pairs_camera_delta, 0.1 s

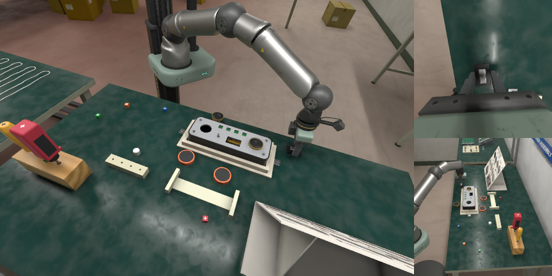R 329 39 704, 7 68 73, -32 71 -63, 36. Base. Camera 550, 6 -65 -76

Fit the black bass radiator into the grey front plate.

position x=+0 y=+0 z=+0 grip=-1 | base forward=+0 left=+0 turn_left=+0.0
